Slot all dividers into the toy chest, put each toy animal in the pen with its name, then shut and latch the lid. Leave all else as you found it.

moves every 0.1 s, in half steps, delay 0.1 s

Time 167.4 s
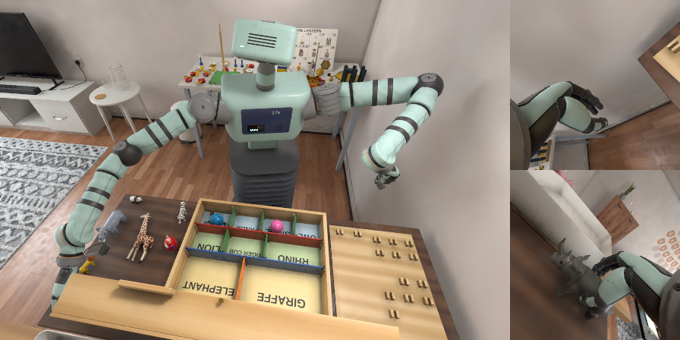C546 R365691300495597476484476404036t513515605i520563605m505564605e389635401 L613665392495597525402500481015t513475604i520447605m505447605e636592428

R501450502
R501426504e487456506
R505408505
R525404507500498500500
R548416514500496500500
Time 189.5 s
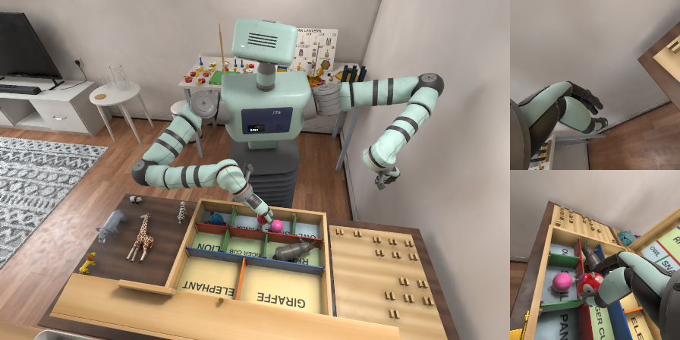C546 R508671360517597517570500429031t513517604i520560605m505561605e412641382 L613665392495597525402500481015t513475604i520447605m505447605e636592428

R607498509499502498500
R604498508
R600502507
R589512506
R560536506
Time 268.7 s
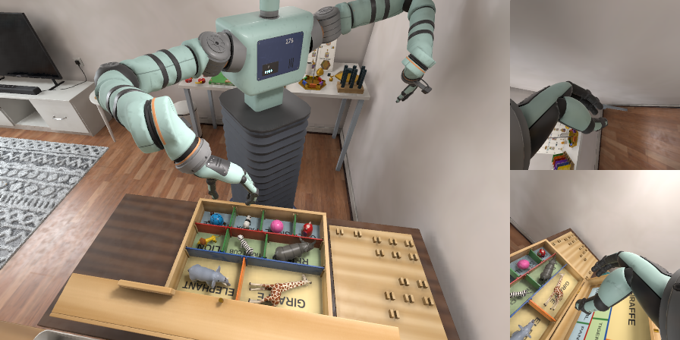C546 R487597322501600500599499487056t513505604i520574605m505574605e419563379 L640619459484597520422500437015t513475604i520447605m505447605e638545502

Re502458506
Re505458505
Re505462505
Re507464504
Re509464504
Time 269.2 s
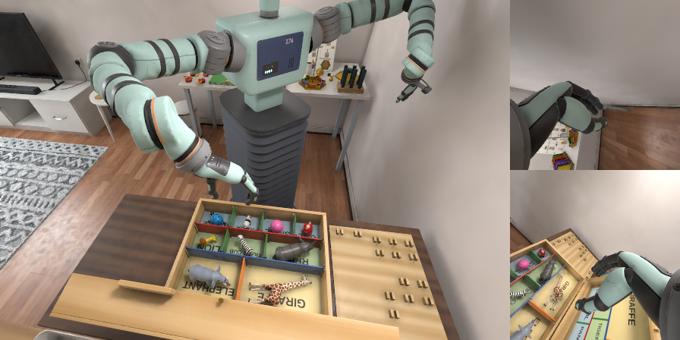C546 R487597322501600500599499487056t513505604i520574605m505574605e420552381 L640619459484597520422500438015t513475604i520447605m505447605e638545502

Re511464503
Re513466502
Re513468502
Re515468502
Re519464501
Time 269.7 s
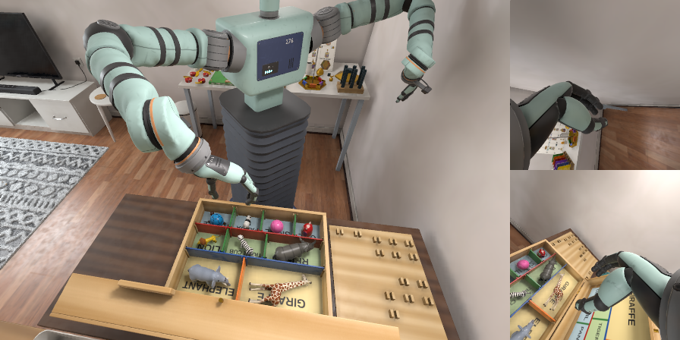C546 R487596322501600499599499487056t513505604i520574605m505574605e423543382 L640619459484597520422500438015t513475604i520447605m505447605e638545502

Re521464502
Re525464501
Re529462500
Re530462502
hold
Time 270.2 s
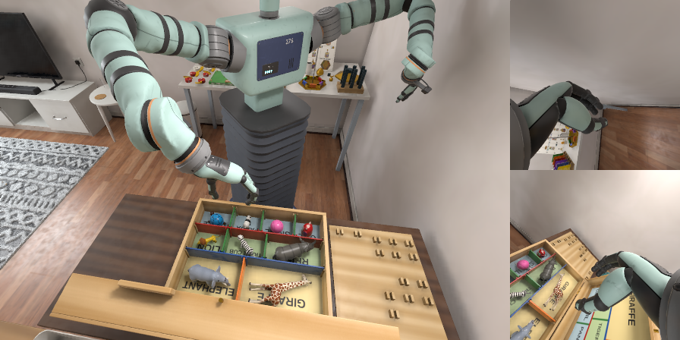C546 R487596322501600500599499487056t513505604i520574605m505574605e428533383 L640619459484597520422500438015t513475604i520447605m505447605e638545502

hold
hold
R491494496503506495500t500504500i500496500m500497500
R485488490506512490500t500510500i500491500m500492500
R479484485508518483500t500512500i500488500m500488500e476524503
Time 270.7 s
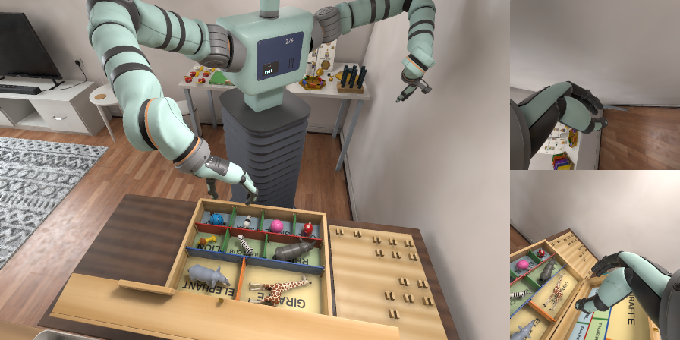C546 R486596321502600500599498485055t513506604i520573605m505573605e430530383 L640619459484597520422500438015t513475604i520447605m505447605e638545502

R474482482509524481500t500503500i500498500m500499500e468530505
R472480481509526479500t500508499i500497500m500497499e471528506
R471480479509524479500t500502500i500497500m500496500e474526505
R471480479509524479500t500503500m500495500e477524507
R472480481510526476500t500500501i500499500m500500501e479518508
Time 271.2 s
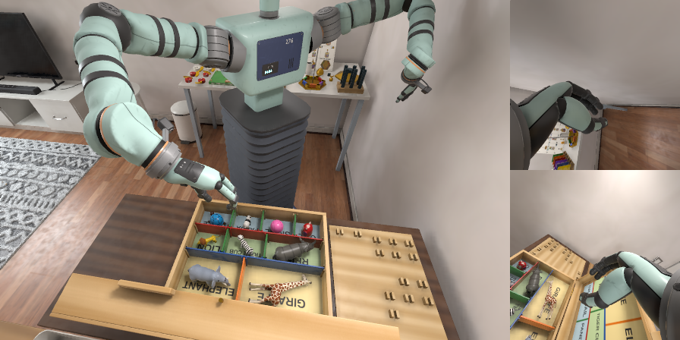C546 R481592317519598506593484466036t513516604i520564605m505565605e422537385 L640619459484597520422500437015t513475604i520447605m505447605e638545502

R472482481510526478500t500507499i500497499m500498499e481520507
R472480481509526479500t500501500i500499500m500499500e481518507
R472480481509526479500t500504499i500498500m500496499e483516507
R472480481510526478500t500497501i500500501m500500501e487512506
R474480480510526476500e491508505
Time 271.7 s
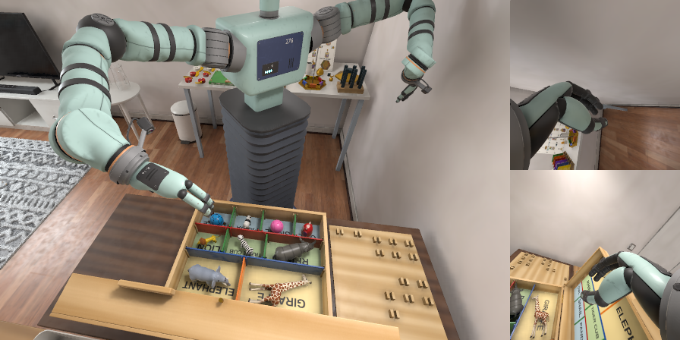C546 R473587310542590508575470441028t513520604i520560605m505561605e417542387 L640619459484597520422500437015t513475604i520447605m505447605e638545502

R474480480508526477500
R474480480509526479500
R474480482509524479500
R474482482510524478500
R472482481510526478500
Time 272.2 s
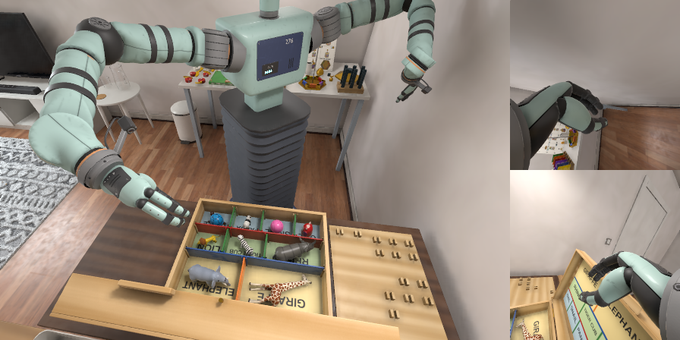C546 R467582304560580504553464423030t513518605i520560606m505561606e414544389 L640619459484597520422500438015t513475604i520447605m505447605e638545502

R473486477509526479500
R473488470509526479500
R472492466510526478500
R473496462509526479500
R471500456509526479500
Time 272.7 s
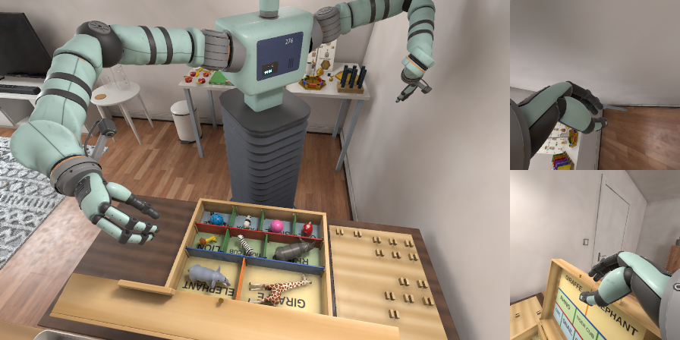C546 R459578295577564493522464409031t513518605i520560606m505561606e413546389 L640619459484597520422500437015t513475604i520447605m505447605e638545502

R470502452509526479500
R471504450509526479500
R474504453509524481500
R481502464506520486500
R487500475504514491500
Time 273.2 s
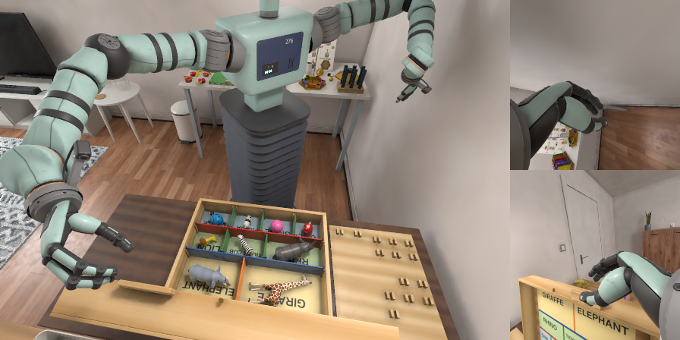C546 R451579281585549480493472404031t513518605i520560606m505561606e419550382 L640619459484597520422500438015t513475604i520447605m505447605e638545502

R493498490500508494500
R498498501499504498500
hold
hold
hold
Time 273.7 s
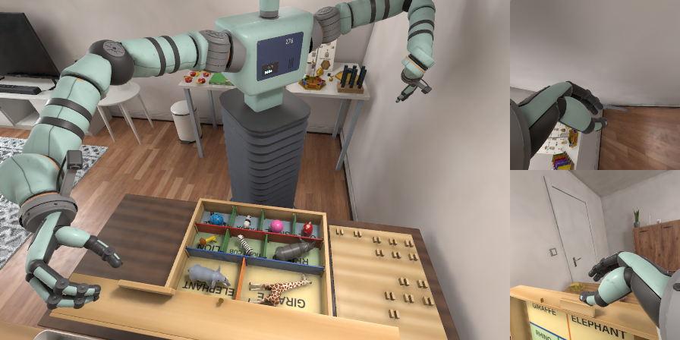C546 R449580277586545474485474405031t513518605i520560606m505561606e420552381 L640619459484597520422500437015t513475604i520447605m505447605e638545502

hold
R502494501
R503494503
hold
hold
R509510504t500501500i500499500m500499500
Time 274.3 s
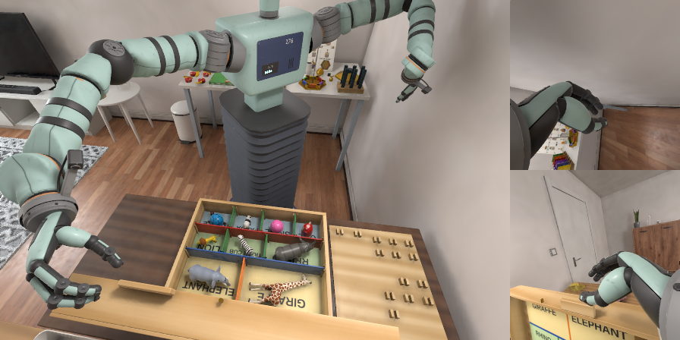C546 R449580277585545474485474405031t513518605i520560606m505561606e420551381 L640619459484597520422500437015t513475604i520447605m505447605e638545502

R516524506
R521532507
R521534507
R519530507
R514524506502500499500
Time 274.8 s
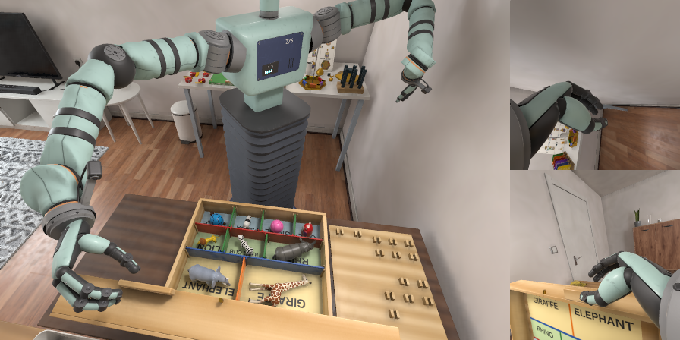C546 R453587277585545474485474405029t513518605i520559606m505560606e420554380 L640619459484597520422500437015t513475604i520447605m505447605e638545502

R510512506
hold
hold
Rt500504500i500496500m500496500
Rt500506500i500494500m500494500
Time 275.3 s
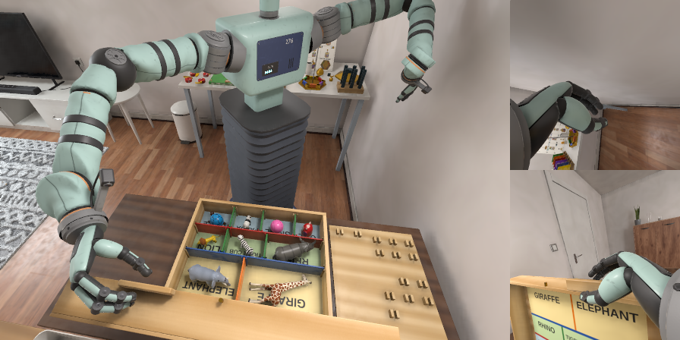C546 R456591278586545475485475404028t513519605i520559606m505560606e420555380 L640619459484597520422500437015t513475604i520447605m505447605e638545502

Rt500506500i500494500m500494500
Rt500506500i500494500m500494500
Rt500506500i500494500m500494500
Rt500506500i500494500m500494500
Rt500506499i500499499m500494499
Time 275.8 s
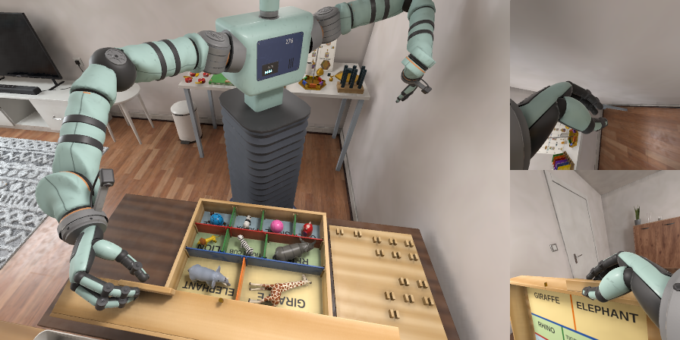C546 R455591278586545475485475404011t513527605i520551606m505551606e420555380 L640619459484597520422500437015t513475604i520447605m505447605e638545502

Rt500506499m500494499
Rt499501500m500494500
Rt500505498i499494499m500498499
Rt501513495i499490497m499495496
Rt501515494i499490497m499494495
hold
Ri498491497
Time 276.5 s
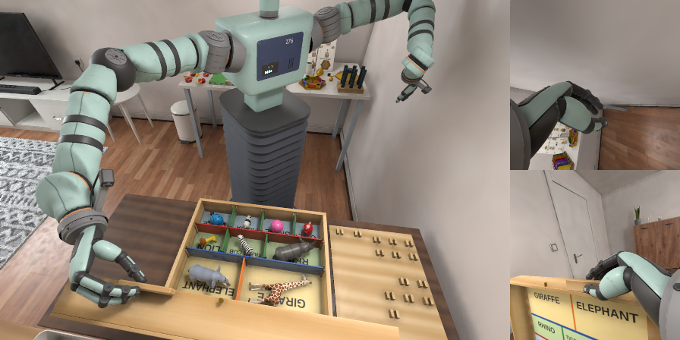C546 R456591278586545475485475404004t514532604i521550605m505546605e420555380 L640619459484597520422500437015t513475604i520447605m505447605e638545502

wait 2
R503494524495500504500
R506490550489500505500
R509488574487500504500t500514495i497489497m500493497
R512490592485498504500t501516494i497488496m499492496
R515496604483498507500t501518492i497487495m499491495
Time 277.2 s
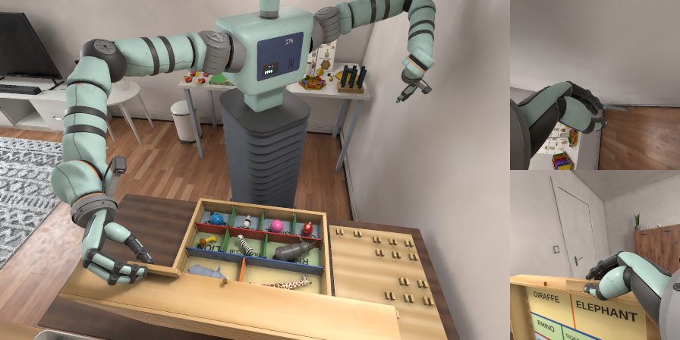C546 R457590286584545471485468406004t514532604i521550606m505546605e412552388 L640619459484597520422500437015t513475604i520447605m505447605e638545502

R516502608481500507500
R516508608481500505500
R516514606481500505500
R514522602481498505500
R514528600483498505500e482496538
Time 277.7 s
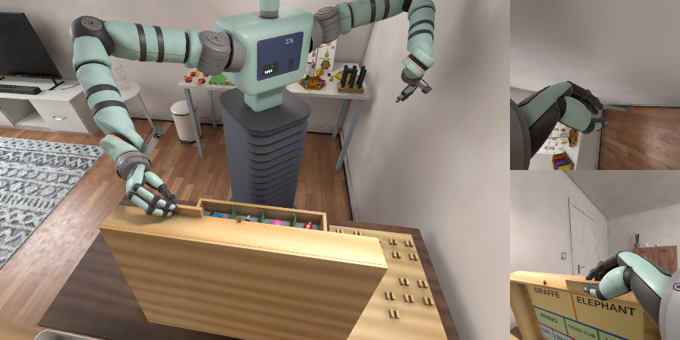C546 R461591315581544462486451414003t513532604i520549605m505546605e401546406 L640619459484597520422500437015t513475604i520447605m505447605e638545502

R514532600483500505500
R515538598481500505500
R515544596481500505500i499490496
R514548592483500505500
R513554588483500505500
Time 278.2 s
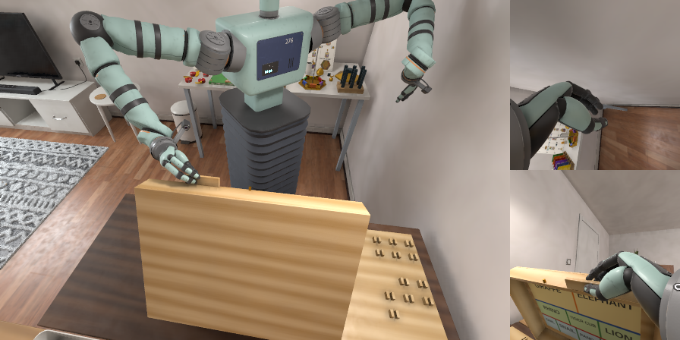C546 R465601341578541453488436424003t513532604i520548605m505546605e399545411 L640619459484597520422500437015t513475604i520447605m505447605e638545501

R514560585481500505500
R513564582481500505500
R512570578480502504500e529580425
R511576574482502503500
R511580570483502505500i498493497
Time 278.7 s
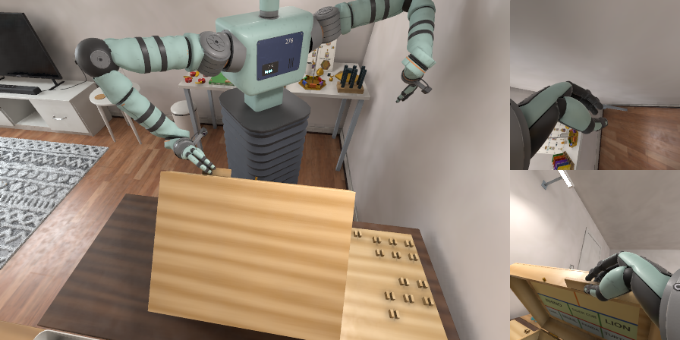C546 R469618363575536445491422437003t513531604i521547605m505546605e404558395 L640619459484597520422500438015t513475604i520447605m505447605e638545501

R510582564481502505500
R509586560482502503500
R509592554483502505500
R507592548483502505500
R506594542483502505500
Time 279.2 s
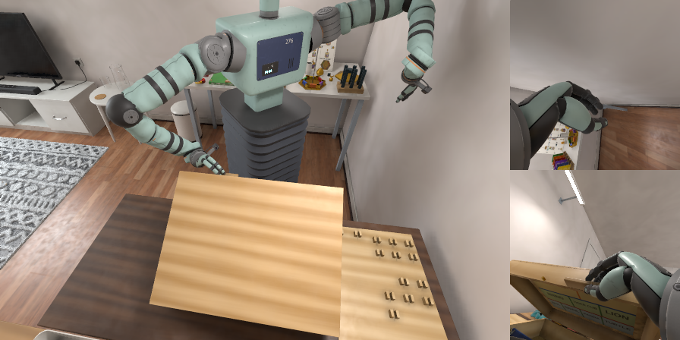C546 R471642380573528437493412452003t512531604i520546604m505546605e409591392 L640619459484597520422500437015t513475604i520447605m505447605e638545502

R507596538483502505500
R504594530483504505500
R505588524485504504500t504520492i498495499m500490495
R502574516489502505500e527564553
R501556512491502505500e522548548
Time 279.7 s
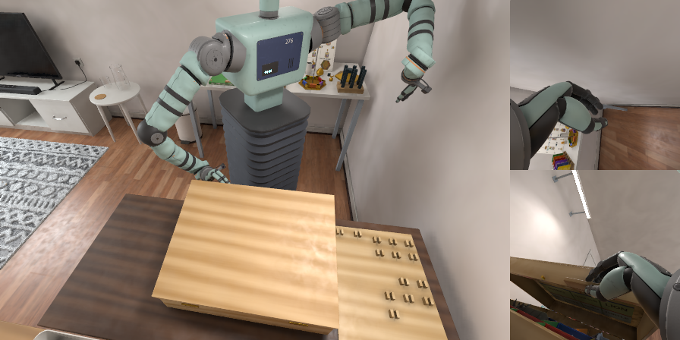C546 R473668389570518431495405470003t511530604i520545604m505546605e415619407 L640619459484597520422500437015t513475604i520447605m505447605e638545502

R502538508495502504500e518532532
R502526506499502502500t505521491i500496498
R501518504498502501500
R501516504496500501500
R501516504
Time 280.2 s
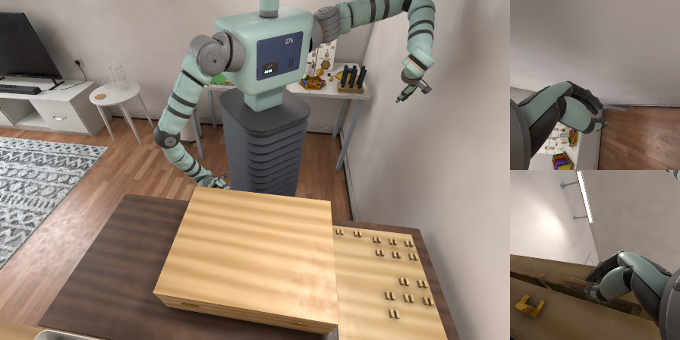C546 R473680390569515429496403476003t511530604i519545604m507546605e421629416 L640619459484597520422500437015t513475604i520447605m505447605e638545501

R501514504499500502500e507514519
R501508504t506521492i499497499m497490495
hold
Rm498488494
Rt507521491
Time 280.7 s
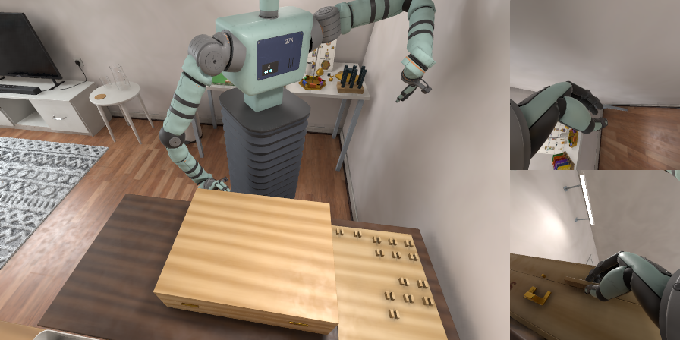C546 R473684390569514429498402478003t511531604i520546605m504548605e423632420 L640619459484597520422500437015t513475604i520447605m505447605e638545501

Rt506516494i499497499m500490495
Rt502505499i500499500m500497499
Rt500499500i500501500m499500500
Rt500499500i500501500m500501500
Rt500498500i500502500m499502500
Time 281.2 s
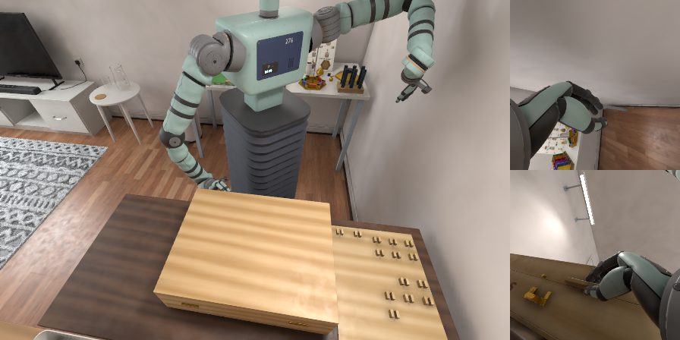C546 R473684391569515429498402478006t511529605i520547605m504549606e423632420 L640619459484597520422500437015t513475604i520447605m505447605e638545501

Rt500498500i500503500m500502500
Rt501495500i500506500m500506500
Rt501490500i500512501m501512500
Rt502491500m501514500
Rm502512500
Rm502509500
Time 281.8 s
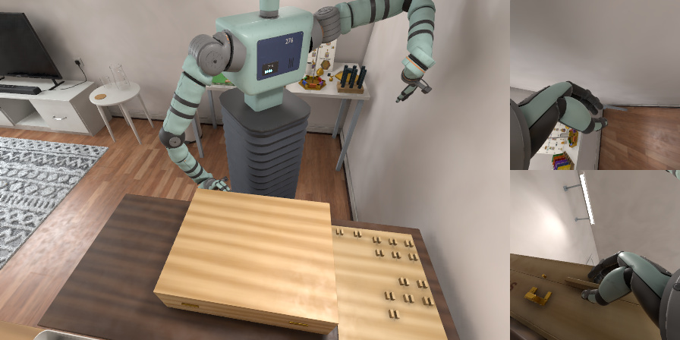C546 R473684391569515429498403478025t512520605i520558606m505558605e423632420 L640619459484597520422500437015t513475604i520447605m505447605e638545501

Rm501507500
R499498502
R493498521m500502501
R491500540498502501500m500499501
R506504536493504510500m499495501
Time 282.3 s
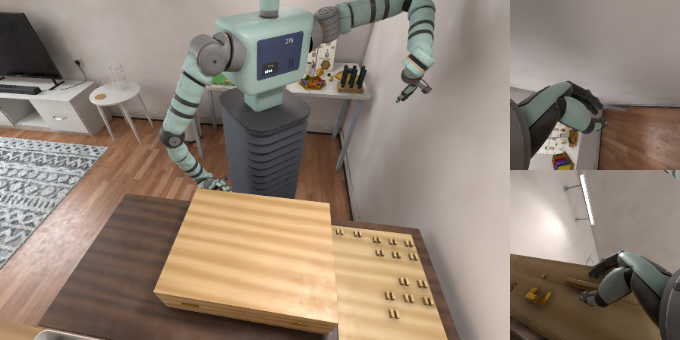C546 R473684392569515429498403478033t512518605i520560606m506567605e422632421 L640619459484597520422500437015t513475604i520447605m505447605e638545501

R523508523487506520500m499494500
R534510509485506527500
R539512499482506530500
R541512497482508530500
R541510497482508530500e516506489
